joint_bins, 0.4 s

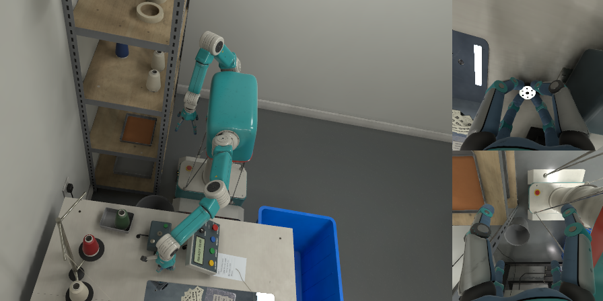R joints 163 12 -121 123 -22 26 121, 250 12 779, 0 0 -100, -70 71 0, 126, tips 0 -73 123, 72 0 123, 0 72 123, -72 0 123. L joints 89 111 -111 49 -58 81 -79, 261 815 814, -1 1 -100, 87 -50 -1, 19, tips 0 16 123, 16 0 122, 0 -17 123, -16 0 122. Torso joints 244. Camera 303 1365 2443, -14 -59 -80, -98 -5 20

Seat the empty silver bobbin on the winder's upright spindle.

128 128 128 128 128 128 128 255 128 128 128 128 128 128 128 128 128 128 128 128 142 134 154 129 99 155 156 8 128 128 128 128 128 128 128 128 128 128 128 128 128
